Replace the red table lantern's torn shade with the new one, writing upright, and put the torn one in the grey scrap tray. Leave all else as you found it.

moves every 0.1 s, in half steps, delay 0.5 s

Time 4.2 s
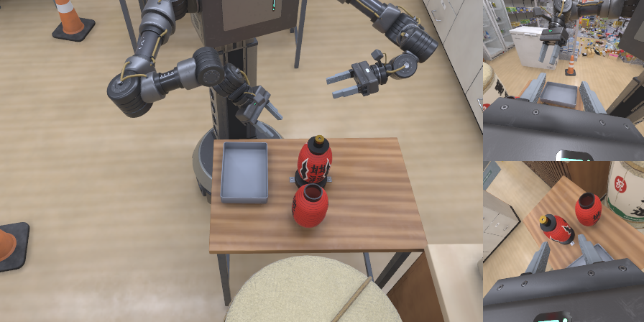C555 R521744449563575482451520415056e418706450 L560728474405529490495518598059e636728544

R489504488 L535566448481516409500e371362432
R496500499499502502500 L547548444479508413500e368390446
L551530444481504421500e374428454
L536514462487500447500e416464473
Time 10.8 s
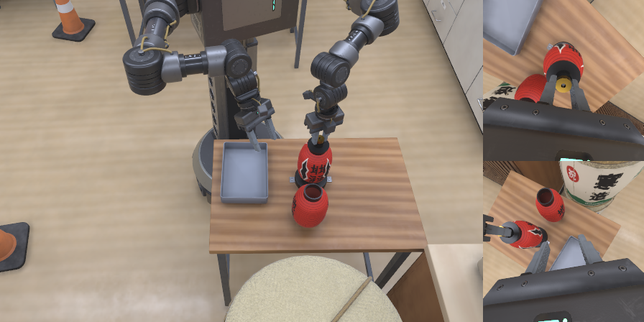C555 R513750439534586463425500434056e433682448 L558767456500600501593500536027e594679501

L500500500500608500500
L500500500500624500500e490468503
L499500502500626500500
L499500502500626500500
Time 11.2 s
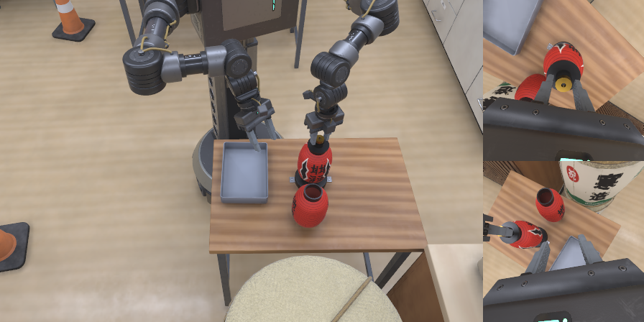C555 R513750439534586463425500434056e433682448 L558767456500600501593500536038e594679501

L499498502500626500500
L500498500500628500500e482466502
L500500500500628500500
L500500500500626500500
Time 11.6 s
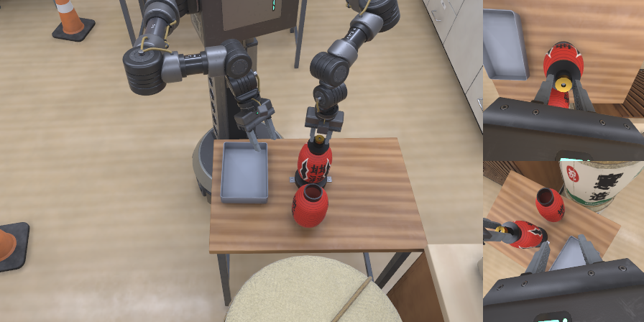C555 R513750439534587463425500434056e433682448 L558767456500600500595500469038e592676501

L500500500500626500500e491486501
L502500501500628500500e499494502
L500500500500626500500
L500500500500626500500e500500500
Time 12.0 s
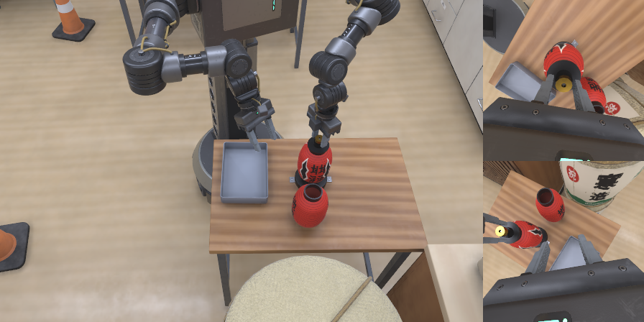C555 R514750439534587463425500434056e433682448 L558767456500600500540500409038e590670502

L500498500500626500500e504506499
L500498500500626500500
L502500501500628500500e504500501
L500500500500628500500e500500500
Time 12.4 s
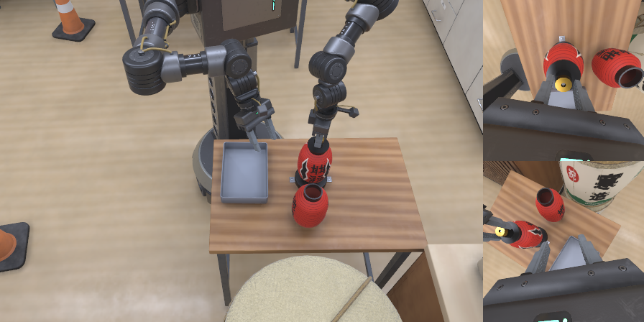C555 R513750439534586463425500434056e433682448 L558767456500600500460500408038e587666502

L500500500500628500500e502500501
L500498500500628500500e502500501
L499500502500628500500e504500501
L500500500500626500500e502500501
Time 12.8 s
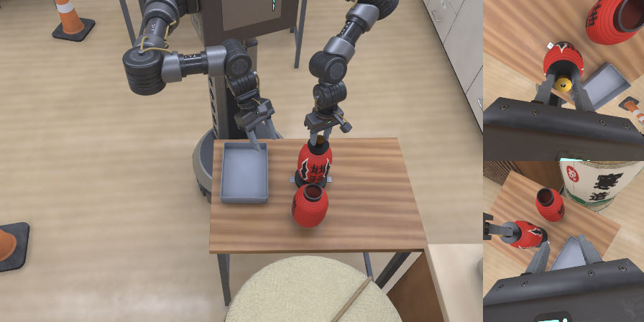C555 R513750439534586463425500434056e433682448 L558767456500600500405500468038e587666502

L500500500500602500500
L500498500500558500500
hold
hold
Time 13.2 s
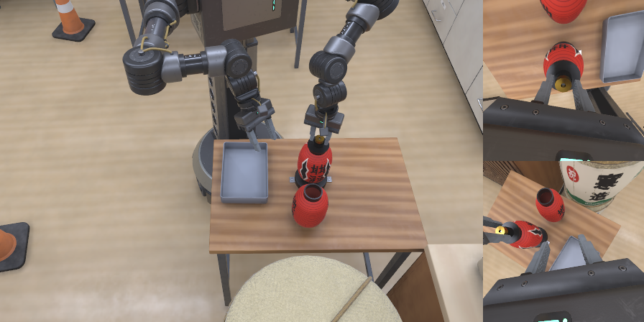C555 R513750439534586463425500434056e433682448 L558767456500600500413500549038e587666502

L500500500500500500462
hold
hold
hold
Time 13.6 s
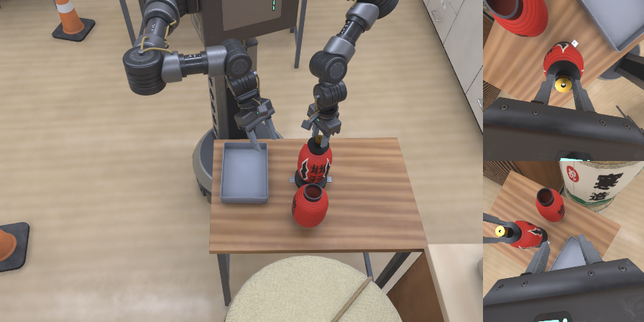C555 R513750439534586463425500434056e433682448 L558767456500600500452500588038e587665502

L500500500500474500500
L500500500500430500500
L500500500499392502500
L500500500499376502500
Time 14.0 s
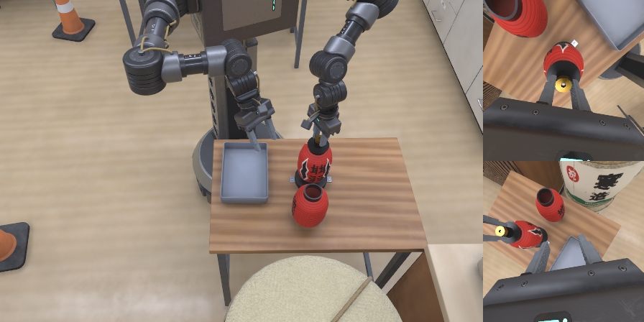C555 R513750439534586463425500434056e433682448 L558767456500600500453500588028e587665502

L499500502500372500500
L499500502500372500500
L499500502500372500500
L499500502500374500500e511524499
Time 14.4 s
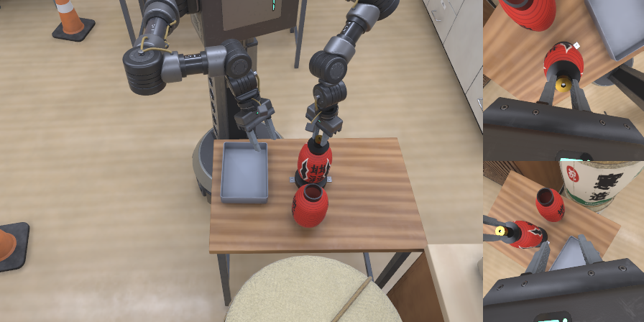C555 R513750439534586463425500434056e433682448 L558767456500600500438500578028e588667502

L499500502500372500500e506514500
L499500502500374500500e501510498
L499500502500372500500e501508498
L499500502500374500500e502502501
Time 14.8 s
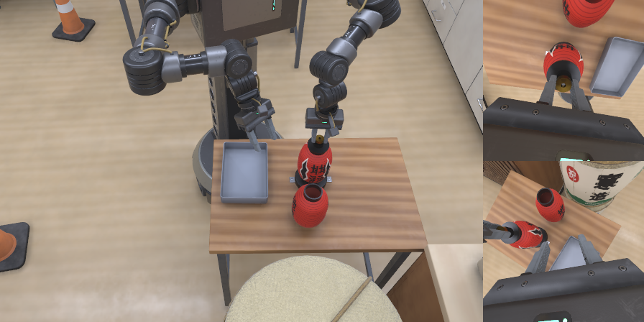C555 R513750439534587463425500434056e433682448 L558767456500600499400500498028e591673502

L499500502499374502500e498498499
L499500502500372500500e498500499
L499500502500372500500e498498499
L498500499500372500500e500502500
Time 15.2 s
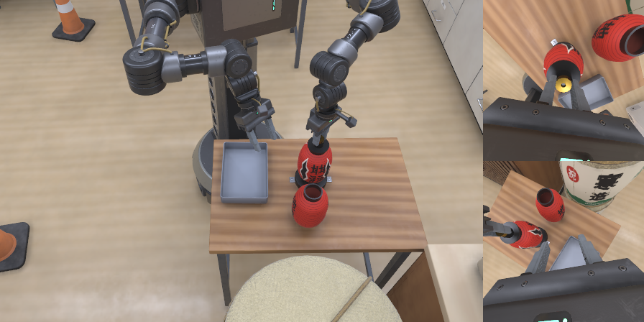C555 R513750439534586463425500434056e433682448 L558767456501600500435500424028e593676501

L498500499500374500500e500502500
L498500499500372500500e500502500
L499500502500374500500e500498500
L499500502500372500500e502500501
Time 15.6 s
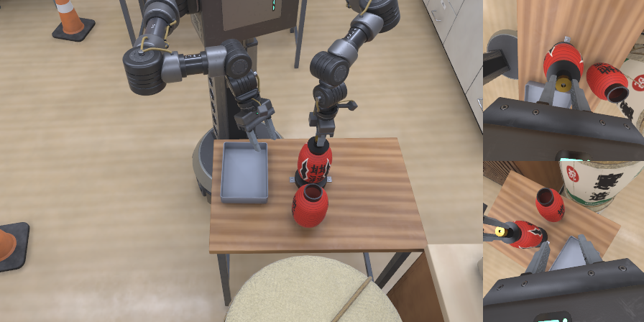C555 R513750439534587463425500434056e433682448 L558767456500600500502500400028e593676501

L499500502500372500500e502502501
L499500502500372500500
L499500502500398500500
L499500502500442500500
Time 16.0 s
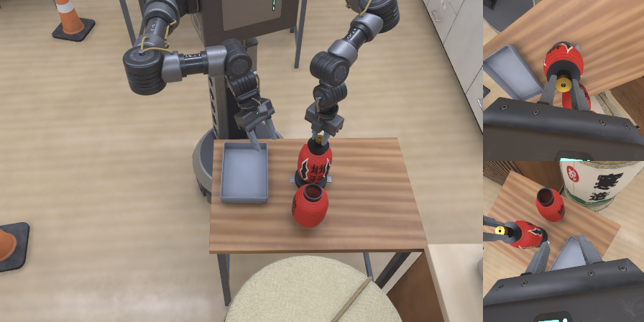C555 R514750439534586463425500434056e433682448 L558767456500600500575500434027e593677501

hold
hold
L499500502500500500500
L499500502500500500511
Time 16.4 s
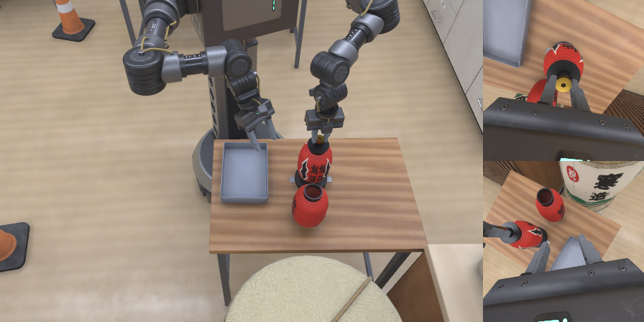C555 R513750439534587463425500434056e433682448 L558767456500600500599500511027e593677501

hold
hold
hold
L501500498500508500500
L501500498500546500500e494484500
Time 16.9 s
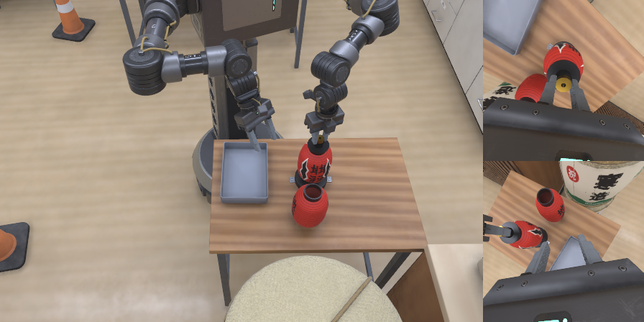C555 R513750439534586463425500434056e433682448 L558767456500600500593500536027e594679501

L500500500500590500500
L500498500500620500500
L499500502500626500500e487468502
L500498500500626500500
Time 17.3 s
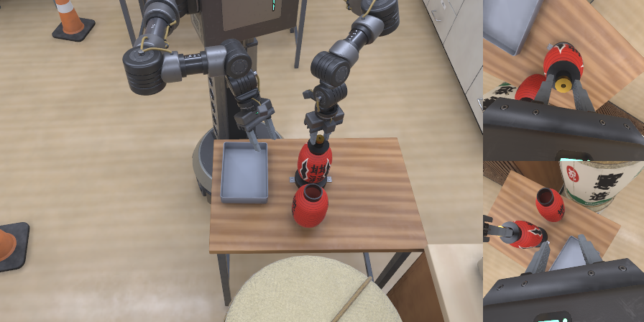C555 R513750439534586463425500434056e433682448 L558767456500600500593500536038e594679501

L500500500500626500500
L500500500500628500500
L500500500500628500500e484470503
L500498500500626500500
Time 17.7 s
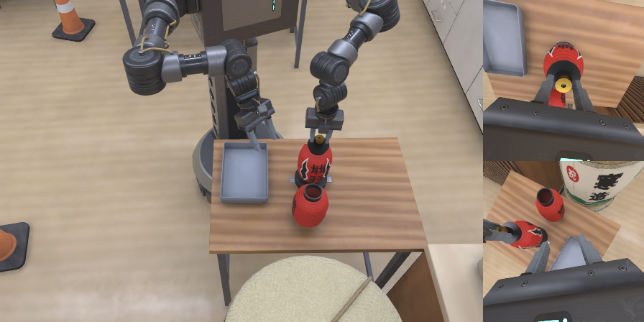C555 R513750439534586463425500434056e433682448 L558767456500600500598500479038e593676501

L500498500500626500500e489480502
L499500502500628500500e499494502
L500500500500628500500
L500500500500626500500e502500501
